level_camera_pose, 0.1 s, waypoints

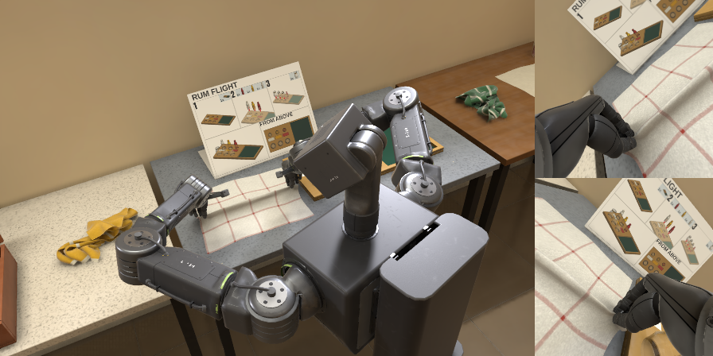R -12 946 1113, -1 100 2, -34 -3 94, 0, tips 12 29 105, 18 38 104, 3 37 105, -11 38 102, -23 40 92. L -282 946 1004, 0 100 3, 34 2 -94, 0, tips 13 -26 104, 17 -37 104, 4 -36 105, -10 -38 103, -24 -40 92. Base. Camera 991, -6 64 77, 100 9 0
R497736528499600502466497594000t500500500i500500500m500500500r500500500l500500500 L429737501500600503534502406000t500500500i500500500m500500500r500500500l500500500 B500500500

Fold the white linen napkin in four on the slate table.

R499721521498600502466497594000t501513496i499495498m501498499l500501500 L432722494500600503534503406000t501492498i499504499m499501500
